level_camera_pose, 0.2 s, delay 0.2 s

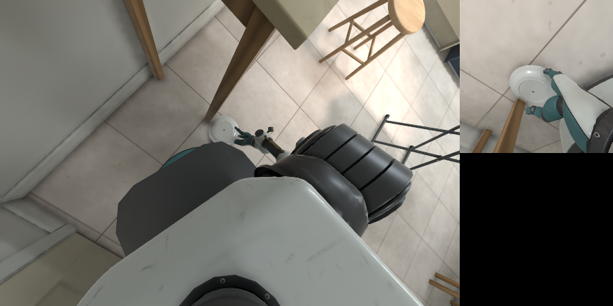R 287 879 153, -74 36 57, 29 93 -22, 96, tips 20 28 125, 26 140 100, -5 153 100, -17 142 101, -34 117 93. Base. Head -35 65. Camera 1015, 27 96 2, 96 -27 0
R572720288426536557529593478096t500500500i500500500m500500500r500500500l500500500 B500500500 E500500

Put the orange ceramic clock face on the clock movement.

R570712290423526559519596482089m500483514r500499500l499501498 E501500
